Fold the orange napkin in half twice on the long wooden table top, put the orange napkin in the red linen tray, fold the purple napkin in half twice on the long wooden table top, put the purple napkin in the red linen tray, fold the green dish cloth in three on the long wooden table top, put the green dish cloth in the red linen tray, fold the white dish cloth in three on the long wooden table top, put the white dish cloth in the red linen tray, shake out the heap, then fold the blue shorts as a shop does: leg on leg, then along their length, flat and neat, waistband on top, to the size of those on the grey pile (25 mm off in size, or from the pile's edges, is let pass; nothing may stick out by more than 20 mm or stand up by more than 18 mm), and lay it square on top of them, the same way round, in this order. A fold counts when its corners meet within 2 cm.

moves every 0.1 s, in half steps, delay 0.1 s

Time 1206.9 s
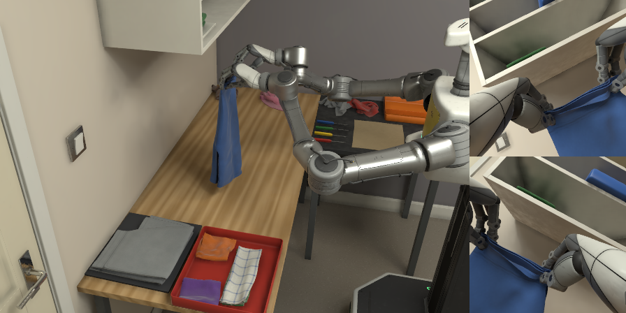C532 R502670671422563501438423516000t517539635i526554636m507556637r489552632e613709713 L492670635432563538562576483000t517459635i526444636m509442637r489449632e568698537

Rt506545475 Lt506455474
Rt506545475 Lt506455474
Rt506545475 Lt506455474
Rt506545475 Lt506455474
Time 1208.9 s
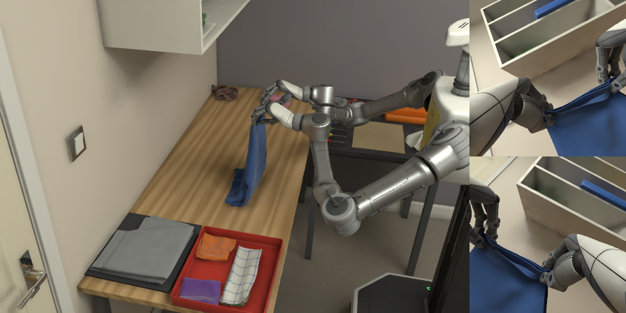C532 R532705664420560501441421515000t517539635i526554636m507556637r489552632e636742716 L523705627429560538559579485000t517459635i526444636m509442637r489449632e581729524

R556552486498500494500t506545475 L556552486498500494500t506455474e526534484
R554552486498500494500t506545475 L554552488498500492500t506455474e526534486
R554552488498500492500t506545475 L554552488498500492500t506455474e528536486
R554554488500500492500t506545475 L552554488498500494500t506455474e528534486
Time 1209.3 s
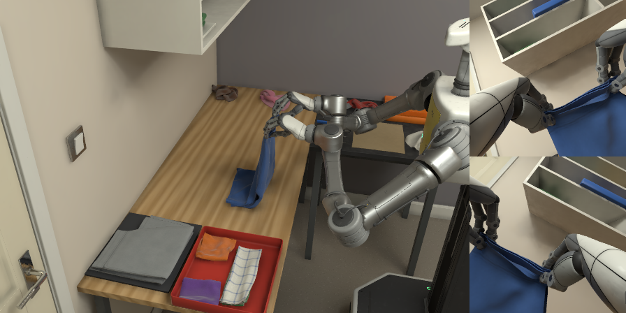C532 R543716661423563500438424516000t517539635i526554636m507556637r489552632e645750715 L534716625432564537563576484000t517459635i526444636m509442637r489449632e587737520

R552554488500500494500t506545475 L552554488498500494500t506455474
R552554488498500494500t506545475e546530498 L552554486498500494500t506455474
R552554488498500492500t506545475e546528498 L552554486498500492500t506455474
R552554488498500492500t506545475e548528496 L552552488498500492500t506455474
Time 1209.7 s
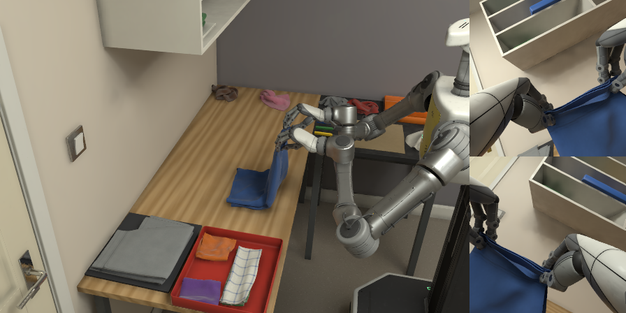C532 R554728658425567499434427517000t517539635i526554636m507556637r489552632e655757715 L545728622435567536566573484000t517459635i526444636m509442637r489449632e594744517

R552554488498500492500t506545475e550528496 L552554488498500492500t506455474
R552554488498500492500t506545475e548524496 L552554488498500492500t506455474
R550554488498500490500t506545475 L550554488496500490500t506455474
R550554488498500486500t506545475 L550552488496500486500t506455474
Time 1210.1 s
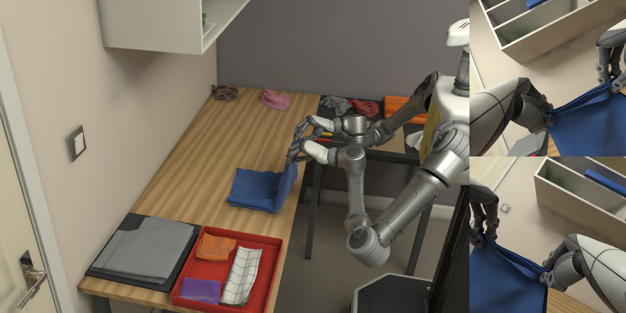C532 R565740656429571498430431518000t517539635i526554636m507556637r489552632e666763713 L556740619439571535570569483000t517459635i526444636m509442637r489449632e602751514

R550554488498500484500t506545475 L550552488496500484500t506455474e530520488
R552552486496500484500t506545475 L550552488496500484500t506455474e530518486
R550552488496500484500t506545475 L550554486496500484500t506455474e532520488
R550554488496500482500t506545475 L550552486494500482500t506455474e532520490
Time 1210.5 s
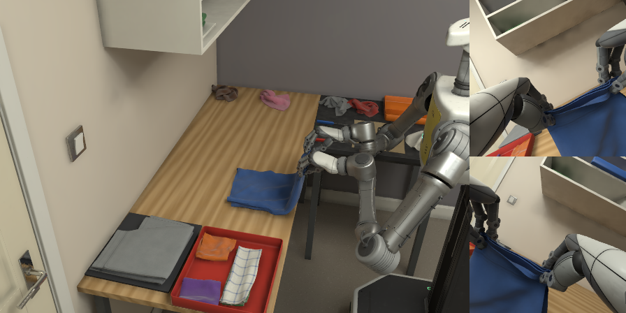C532 R576752653438578496423440520000t517539635i526554636m507555637r489552632e676767711 L566752616447578533578560481000t517459635i526444636m509442637r489449632e610756512

R550550488496500480500t506545475 L550550488494500480500t506455474e528518492
R546546488494500478500t506545475 L546546490494500478500t506455474
R540540492496500478500t506545475 L540540492494500480500t506455474
R530530494496500482500t506545475 L530530492496500484500t506455474
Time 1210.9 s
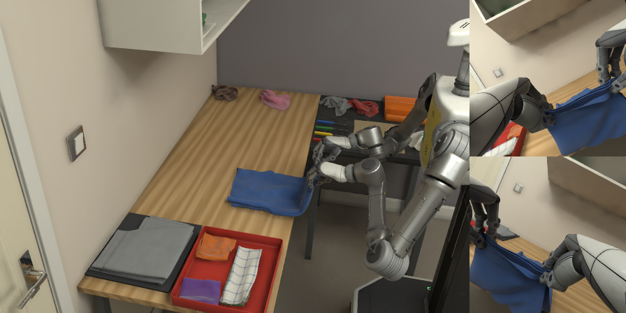C532 R585763650450586493415452522000t517539635i526554636m507555637r489552632e683770709 L576763614459587529585547479000t517459635i526444636m509442637r489449632e616760511

R522518494498500488500t506545475e504498502 L522518494498500488500t507455474
R512508498t506545475e498496506 L512508496t507455474
Rt506545475e498498504 Lt507455474
R502500500t506545475 Lt507455474
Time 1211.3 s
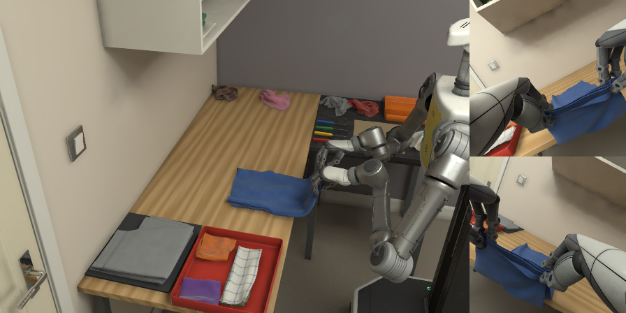C532 R588766650455589492412457522000t517539635i526554636m507555637r489552632e684770709 L579766613464589529588543478000t517459635i526444636m509442637r489449632e617761510

Rt506545475 Lt507455474
Rt506545475 Lt507455474
Rt506545475 Lt507455474
Rt506545475 Lt507455474
R496490502500500502500t506545475 L496490500500502502500t507455474
R486480504500500504500t506545475 L486480502500502504500t507455474
R476466506500500508500t506545475 L474466504500500508500t507455474
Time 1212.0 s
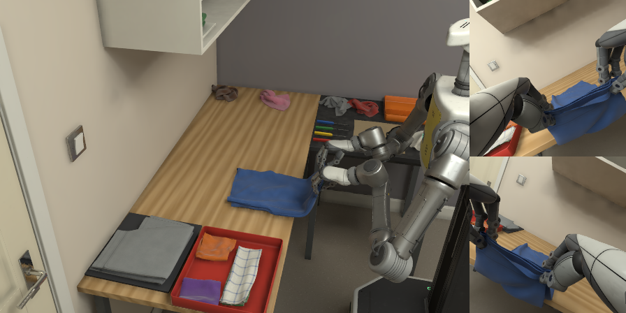C532 R587765650454588492413456522000t517539635i526554636m507555637r489552632e683769709 L578764613463588529587543478000t517459635i526444636m509442637r489449632e616760510

R466454508500500512500t506545475 L466454508500500512500t507455474e462480510
R458444510502502516500t506545475 L458442510502502516500t507455474e454472510
R452440512502502518500t506545475 L452436512502502516500t507455474e454470510
R450436514502502516500t506545475 L450432514502502516500t506455474e454470514
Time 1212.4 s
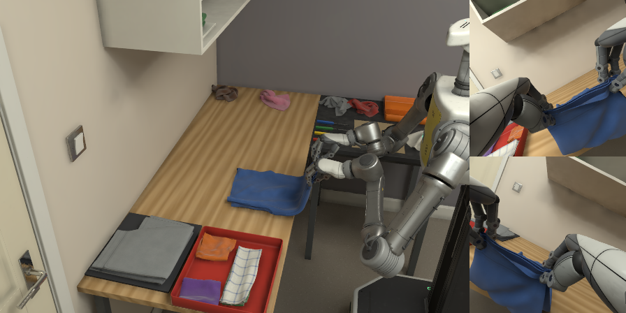C532 R579755652446584493417449523000t517539635i526554636m507555637r489552632e674768710 L570754616456585530583551477000t517459635i526444636m509442637r489449632e607755513

R452434516500502516500t506545475 L450432514502502516500t506455474e452466516
R452434516500502514500t506545475 L450432516500502512500t506455474e452464516
R452434516500500510500t506545475 L450430516500502510500t506455474e452462520
R450434518500500510500t506545475 L450430518500502510500t506455474e454460520
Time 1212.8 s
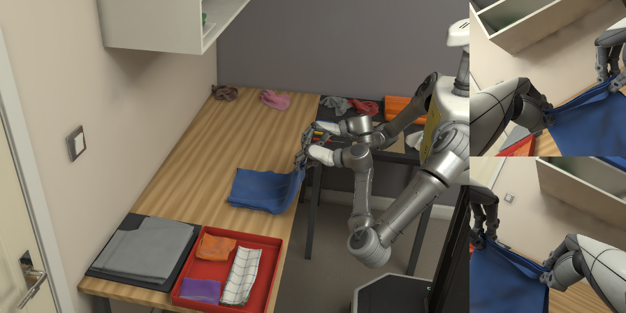C532 R567741655438578494423440523000t517539635i526554636m507555637r489552632e663763712 L558740619448580531577559477000t517459635i526444636m509442637r489449632e597748517

R452434520500502510500t506545475 L450432518500500510500t506455474e454460522
R452432522500502510500t506545475 L450430520502500510500t506455474e456458522
R452434522502502510500t506545475 L452432522502502510500t506455474e460458522
R452434522502502510500t506545475 L452430522500502510500t506455474e462456522
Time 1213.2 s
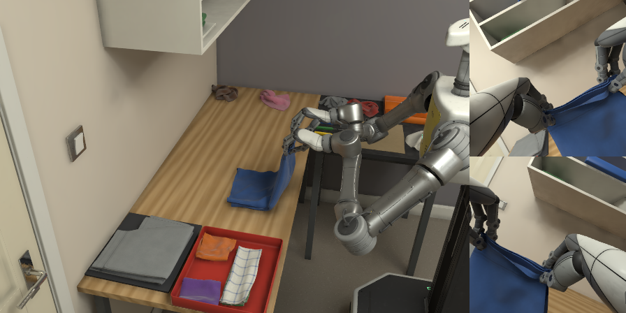C532 R556727660433574495427436524000t517539635i526554636m507555637r489552632e652756714 L547726624443576531573564476000t517459635i526444636m509442637r489449632e588739522

R454434522500500510500t506545475 L452432522500502510500t506455474e464456522
R452434522500500510500t506545475 L450432522502500510500t506455474e466456522
R452434524500502510500t506545475 L450432522500500508500t506455474
R450434522500502508500t506545475 L448430522500502508500t506455474
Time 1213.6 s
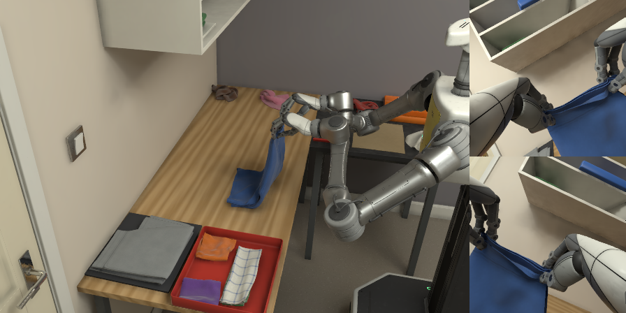C532 R545714665429570496431431524000t517539635i526554636m507556637r489552632e643748716 L535712629439572532569569476000t517459635i526444636m509442637r489449632e580729527

R450436522498502506500t506545475e456456508 L448432522500502506500t506455474
R448436522t506545475 L448432520500502504500t506455474
R450436522500500504500t506545475 L448434520500502504500t506455474
R450434522500500504500t506545475 L448432522500500504500t506455474e474446526
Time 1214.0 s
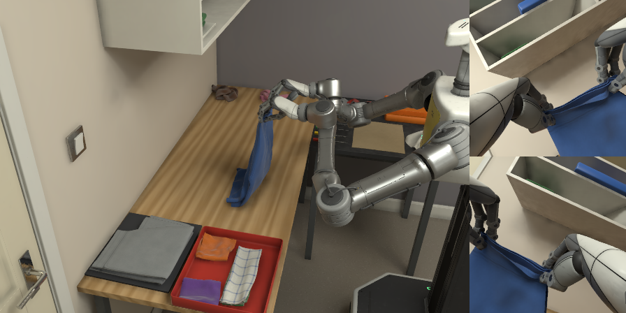C532 R533701670426568496434429525000t517539635i526554636m507556637r489552632e633738717 L523698634437571532566570475000t517458635i526444636m509442637r489449632e574719533

R448436524498502504500t506545475 L448432522498500504500t506455474
R448436524t506545475 L446434522t506455474
R448438524498502504500t506545475 L446436522500502502500t506455474
R446438524t506545475e466448498 L444436524t506455474
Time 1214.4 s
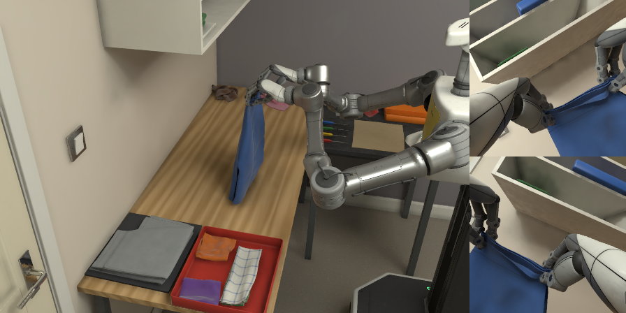C532 R522688675425567496435429526000t517539635i526554636m507556637r489552632e625728717 L511684639436570531565571473000t517458635i526444636m509442637r489449632e569707540

R446442524t506545475 L444440526500502504500t506455474
R448446526t506545475 L448444526t506455474
R452452526t506545475 L452450524500500502500t506455474e490456538
R462462522t506545475 L460460520t506455474e492460534
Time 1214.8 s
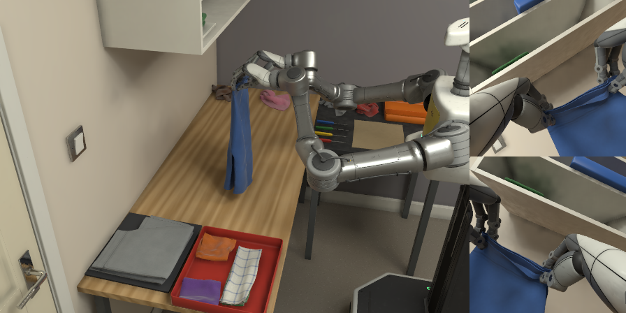C532 R510676680425566495435429527000t517539635i526554636m507556637r489552632e618717716 L499672645436570531564571472000t517458635i526444636m509442637r489449632e567697547

R472472518t506545475 L470472516t506455474
R486482510t506545475 L484484508t506455474
R496492502500500502500t506545475 L496492500t506455474
Rt506545475 Lt506455474
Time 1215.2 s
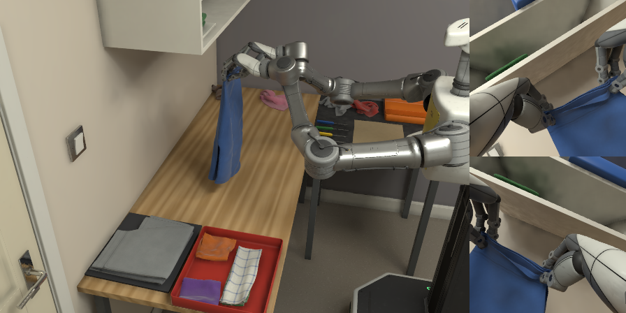C532 R504672684425566495436428527000t517539635i526554636m507556637r489552632e616713716 L493668648436570531564571473000t517458635i526444636m509442637r489449632e566693551

R504498498t506545475 Lt506455474
Rt506545475 Lt506455474
Rt506545475 Lt506455474
Rt506545475 Lt506455474
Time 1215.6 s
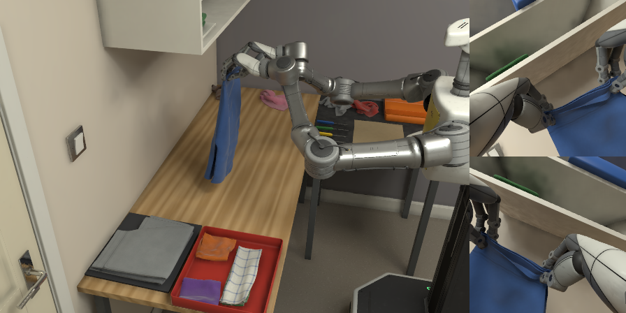C532 R504672684424565495436428527000t517539635i526554636m507556637r489552632e616713716 L493667648435570531564572473000t517458635i526444636m509442637r489449632e566693551

Rt506545475 Lt506455474
Rt506545475 Lt506455474
Rt506545475 Lt506455474
Rt506545475 Lt506455474
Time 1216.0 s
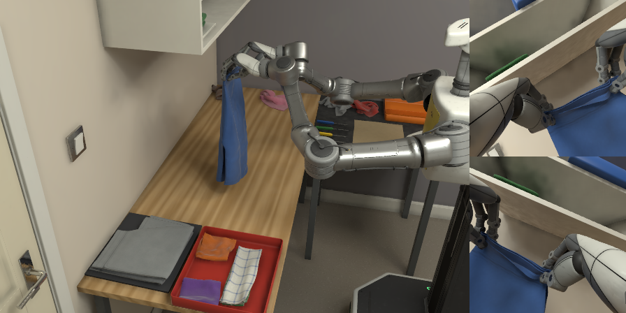C532 R504672684424565495436428527000t517539635i526554636m507556637r489552632e616713716 L493668648435570531564572473000t517458635i526444636m509442637r489449632e566693551

Rt506545475 Lt506455474
Rt506545475 Lt506455474
Rt506545475 Lt506455474
Rt506545475 Lt506455474
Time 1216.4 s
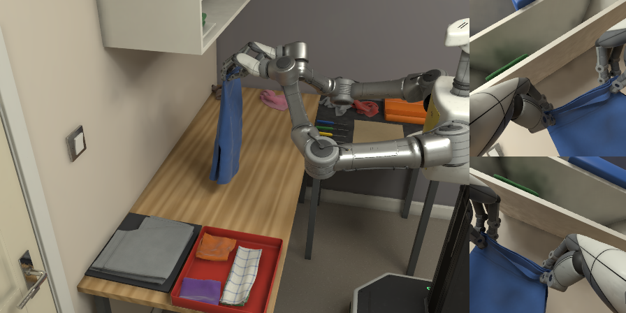C532 R504672684424565495436428527000t517539635i526554636m507556637r489552632e616713716 L493668648435570531564572473000t517458635i526444636m509442637r489449632e566693551

Rt506545475 Lt506455474
Rt506545475 Lt506455474
Rt506545475 Lt506455474
Rt506545475 Lt506455474
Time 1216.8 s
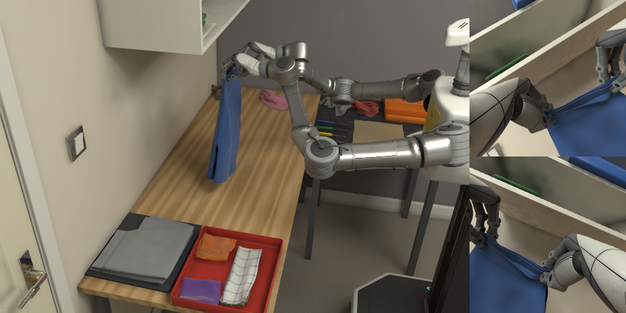C532 R504672684424565495436428527000t517539635i526554636m507556637r489552632e616713716 L493668648435570531564572473000t517458635i526444636m509442637r489449632e566693551

Rt506545475 Lt506455474
Rt506545475 Lt506455474
Rt506545475 Lt506455474
Rt506545475 Lt506455474
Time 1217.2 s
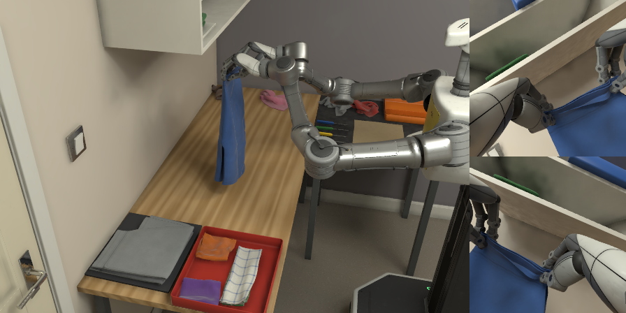C532 R504672684424565495436428527000t517539635i526554636m507556637r489552632e616713716 L493668648435570531564572473000t517458635i526444636m509442637r489449632e566693551

Rt506545475 Lt506455474
Rt506545475 Lt506455474
Rt506545475 Lt506455474
Rt506545475 Lt506455474
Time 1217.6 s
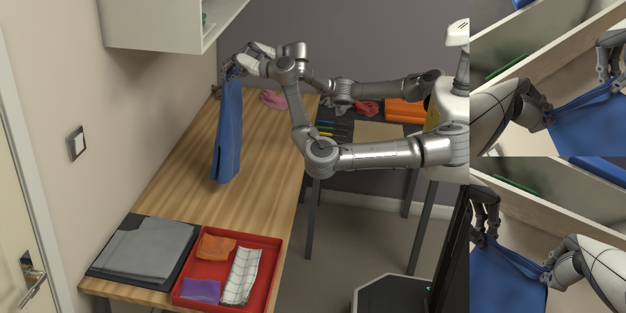C532 R504672684424565495436428527000t517539635i526554636m507556637r489552632e616713716 L493668648435570531564572473000t517458635i526444636m509442637r489449632e566693551

Rt506545475 Lt506455474
Rt506545475 Lt506455474
Rt506545475 Lt506455474
Rt506545475 Lt506455474
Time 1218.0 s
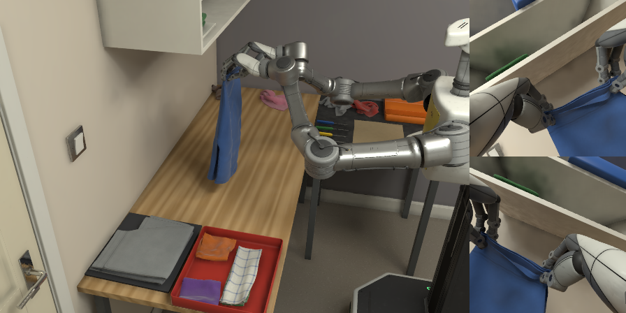C532 R504672684424565495436428527000t517539635i526554636m507556637r489552632e616713716 L493668648435570531564572473000t517458635i526444636m509442637r489449632e566693551

Rt506545475 Lt506455474
Rt506545475 Lt506455474
Rt506545475 Lt506455474
Rt506545475 Lt506455474
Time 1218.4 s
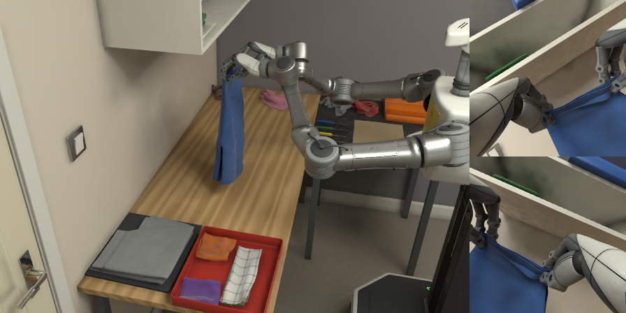C532 R504672684424565495436428527000t517539635i526554636m507556637r489552632e616713716 L493668648435570531564572473000t517458635i526444636m509442637r489449632e566693551

Rt506545475 Lt506455474
Rt506545475 Lt506455474
Rt506545475 Lt506455474
Rt506545475 Lt506455474
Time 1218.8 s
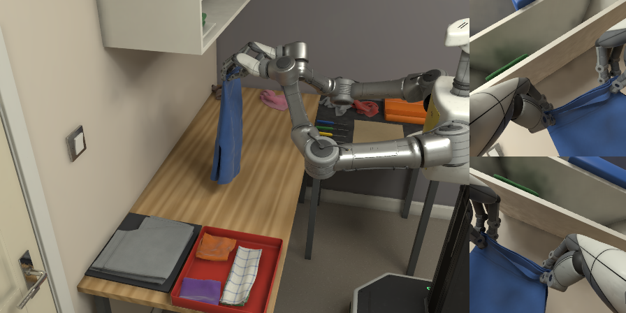C532 R504672684424565495436428527000t517539635i526554636m507556637r489552632e616713716 L493668648435570531564572473000t517458635i526444636m509442637r489449632e566693551

Rt506545475 Lt506455474
Rt506545475 Lt506455474
Rt506545475 Lt506455474
Rt506545475 Lt506455474
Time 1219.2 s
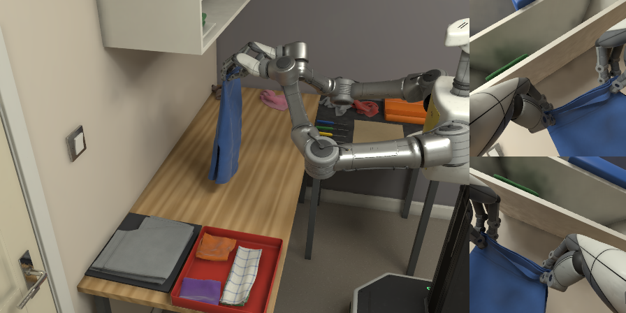C532 R504672684424565495436428527000t517539635i526554636m507556637r489552632e616713716 L493668648435570531564572473000t517458635i526444636m509442637r489449632e566693551

Rt506545475 Lt506455474
Rt506545475 Lt506455474
Rt506545475 Lt506455474
Rt506545475 Lt506455474
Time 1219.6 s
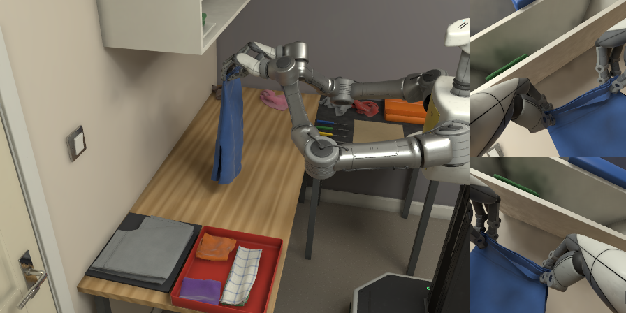C532 R504672684424565495436428527000t517539635i526554636m507556637r489552632e616713716 L493668648435570531564572473000t517458635i526444636m509442637r489449632e566693551

Rt506545475 Lt506455474
Rt506545475 Lt506455474
Rt506545475 Lt506455474
Rt506545475 Lt506455474
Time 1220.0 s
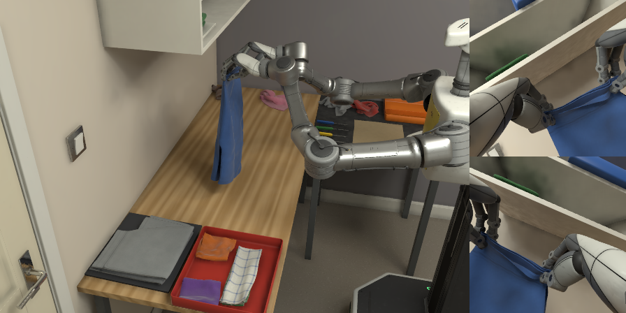C532 R504672684424565495436428527000t517539635i526554636m507556637r489552632e616713716 L493668648435570531564572473000t517458635i526444636m509442637r489449632e566693551

Rt506545475 Lt506455474
Rt506545475 Lt506455474
Rt506545475 Lt506455474
Rt506545475 Lt506455474
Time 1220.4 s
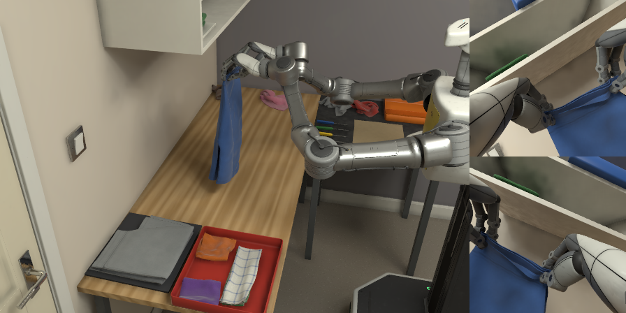C532 R504672684424565495436428527000t517539635i526554636m507556637r489552632e616713716 L493668648435570531564572473000t517458635i526444636m509442637r489449632e566693551

Rt506545475 Lt506455474 B502500500
Rt506545475 Lt506455474 B510500500
Rt506545475 Lt506455474 B521500500
Rt506545475 Lt506455474 B531499500
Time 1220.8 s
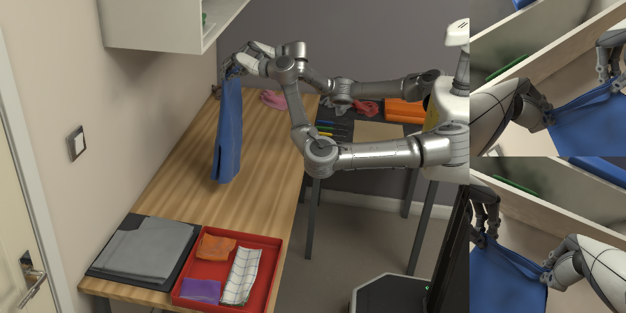C532 R501671684424565495436428527000t517539635i526554636m507556637r489552632e612713717 L491666649435569532564572473000t517458635i526444636m509442637r489449632e562693552

Rt506545475 Lt506455474 B536499501
Rt506545475 Lt506455474 B534499501
Rt506545475 Lt506455474 B528500500
Rt506545475 L516488494t506455474 B518500500
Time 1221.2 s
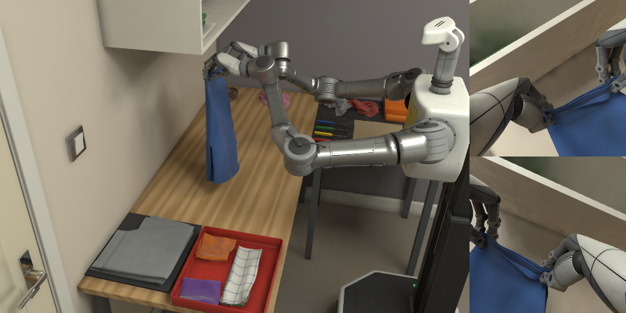C532 R485673689425566495436428527000t517539635i526554636m507556637r489552632e599713720 L474669653436570531564571473000t517458635i526444636m509442637r489449632e549693555

Rt506545475 Lt506455474
Rt506545475 Lt506455474
Rt506545475 Lt506455474
Rt506545475 Lt506455474
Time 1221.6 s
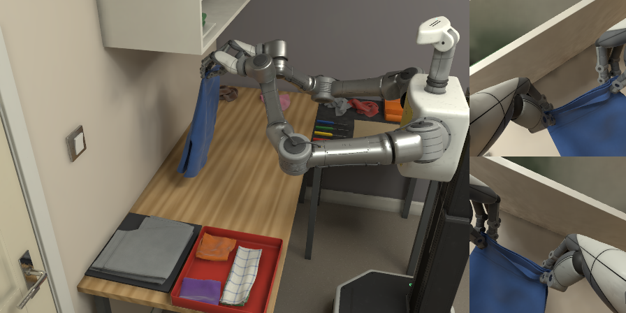C532 R486671688424565495436428527000t517539635i526554636m507556637r489552632e597713721 L475667653435569531564572473000t517458635i526444636m509442637r489449632e547693556

Rt506545475 Lt506455474
Rt506545475 Lt506455474
Rt506545475 Lt506455474
Rt506545475 Lt506455474
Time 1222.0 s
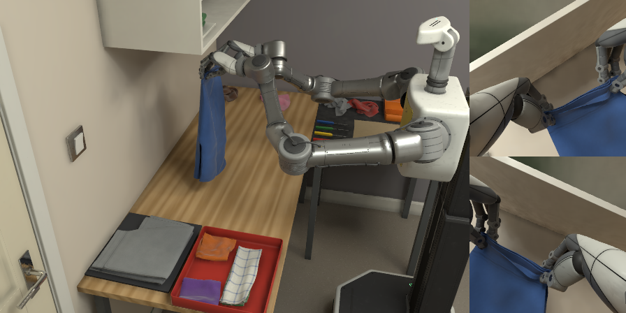C532 R484672689425565495436428527000t517539635i526554636m507556637r489552632e597713721 L473668653435570531564572473000t517458635i526444636m509442637r489449632e547693556

Rt506545475 Lt506455474
Rt506545475 Lt506455474
Rt506545475 Lt506455474
Rt506545475 Lt506455474
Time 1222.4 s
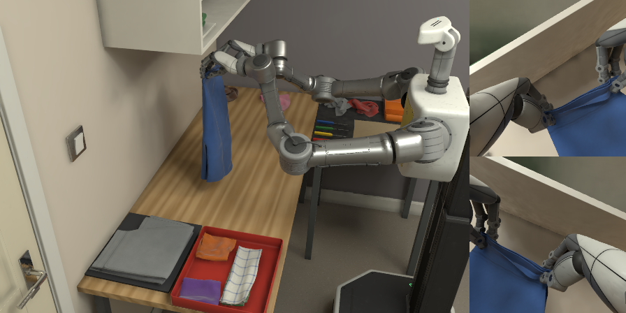C532 R485672689424565495436428527000t517539635i526554636m507556637r489552632e597713721 L474668653435570531564572473000t517458635i526444636m509442637r489449632e547693556

Rt506545475 Lt506455474
Rt506545475 Lt506455474
Rt506545475 Lt506455474
Rt506545475 Lt506455474
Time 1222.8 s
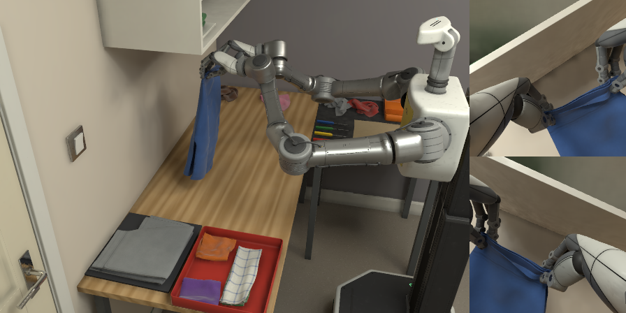C532 R485672689424565495436428527000t517539635i526554636m507556637r489552632e597713721 L474668653435570531564572473000t517458635i526444636m509442637r489449632e547693556

Rt506545475 Lt506455474
Rt506545475 Lt506455474
Rt506545475 Lt506455474
Rt506545475 Lt506455474
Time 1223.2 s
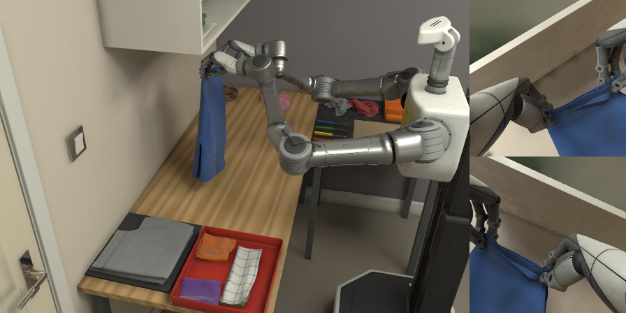C532 R484672689425565495436428527000t517539635i526554636m507556637r489552632e597713721 L474668653435570531564572473000t517458635i526444636m509442637r489449632e547693556

Rt506545475 Lt506455474
Rt506545475 Lt506455474
Rt506545475 Lt506455474
Rt506545475 Lt506455474
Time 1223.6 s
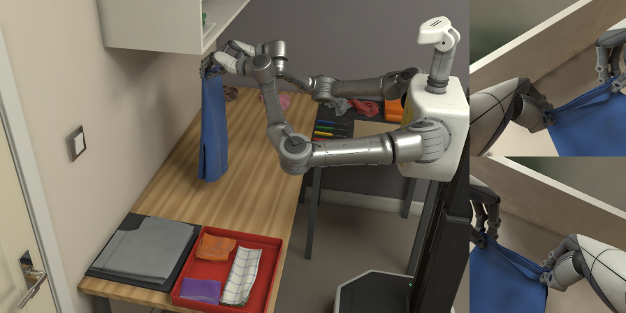C532 R485672689424565495436428527000t517539635i526554636m507556637r489552632e597713721 L474668653435570531564572473000t517458635i526444636m509442637r489449632e547693556

Rt506545475 Lt506455474
Rt506545475 Lt506455474
Rt506545475 Lt506455474
Rt506545475 Lt506455474
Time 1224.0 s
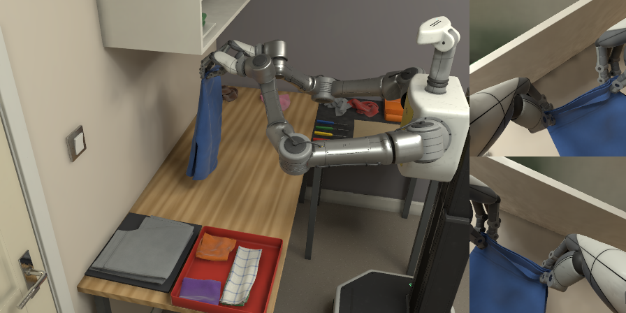C532 R485672689424565495436428527000t517539635i526554636m507556637r489552632e597713721 L474668653435570531564572473000t517458635i526444636m509442637r489449632e547693556

Rt506545475 Lt506455474
Rt506545475 Lt506455474
Rt506545475 Lt506455474
Rt506545475 Lt506455474
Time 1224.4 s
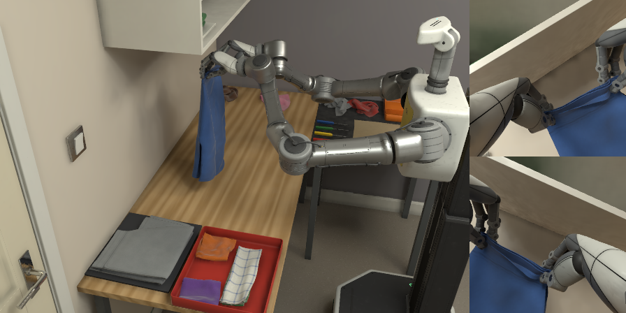C532 R485672689424565495436428527000t517539635i526554636m507556637r489552632e597713721 L474668653435570531564572473000t517458635i526444636m509442637r489449632e547693556

Rt506545475 Lt506455474
Rt506545475 Lt506455474
Rt506545475 Lt506455474
Rt506545475 Lt506455474
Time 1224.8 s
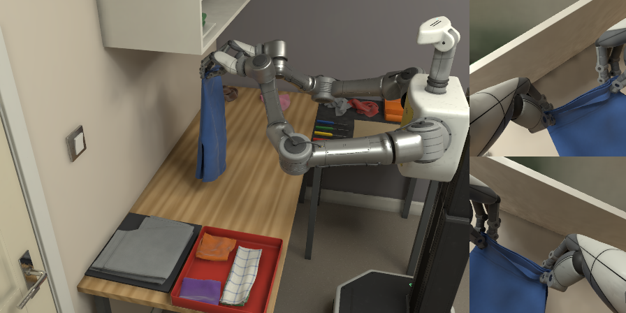C532 R485672689424565495436428527000t517539635i526554636m507556637r489552632e597713721 L474668653435570531564572473000t517458635i526444636m509442637r489449632e547693556

Rt506545475 Lt506455474
Rt506545475 Lt506455474
Rt506545475 Lt506455474
R502498498t506545475 L502498498t506455474
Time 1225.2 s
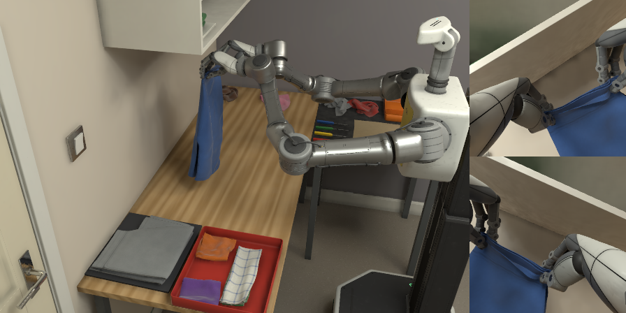C532 R485672689424565495436428527000t517539635i526554636m507556637r489552632e597713721 L474668653435570531564572473000t517458635i526444636m509442637r489449632e547693556

R490504502502500504500t506545475 L492506500502500504500t506455474
R478514506504500508500t506545475 L478516504504500508500t506455474
R472528506504500512500t506545475 L472530504504500512500t506455474
R478540504504500516500t506545475 L480542502506500516500t506455474
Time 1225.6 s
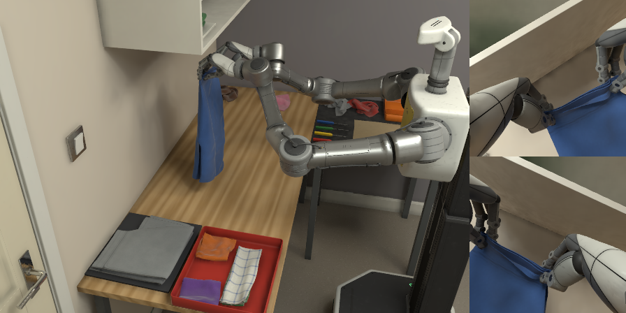C532 R480675690422562497439425525000t517539635i526554636m507556637r489552632e597716719 L470671654432566533561575474000t517458635i526444636m509442637r489449632e548697557

R504550496506500516500t506545475 L506552494506500514500t506455474
R534554484504500512500t506545476 L534556484506502510500t506455474
R554550476t506545475 L554552476504502506500t506455474e516560464
R560544474t506545475e536552502 L562546472t506455474e516548462
